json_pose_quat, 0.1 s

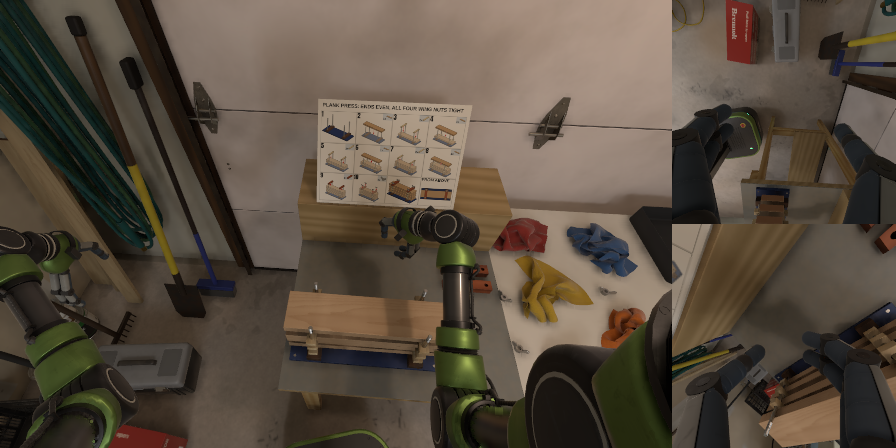R 574 -258 239, 27 14 -95, -77 -55 -31, 41, tips 0 -30 146, 12 28 147, -12 28 147. L 602 513 251, 0 0 -100, 96 -27 0, 112, tips 0 66 145, 12 -64 146, -12 -64 147. Base. Camera 108 -13 977, 60 -11 -79, -18 -98 0
{"right": {"position": [0.574, -0.258, 0.239], "rotation": [0.128, -0.877, 0.454, -0.089], "gripper": 0.041, "thumb": [0.000, -0.030, 0.146], "index": [0.012, 0.028, 0.147], "middle": [-0.012, 0.028, 0.147]}, "left": {"position": [0.602, 0.513, 0.251], "rotation": [0.001, -0.796, -0.606, 0.000], "gripper": 0.112, "thumb": [0.000, 0.066, 0.145], "index": [0.012, -0.064, 0.146], "middle": [-0.012, -0.064, 0.147]}, "base": [0.000, 0.000, 0.000]}

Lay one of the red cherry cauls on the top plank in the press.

{"right": {"position": [0.575, -0.320, 0.208], "rotation": [0.094, -0.828, 0.548, -0.069]}}
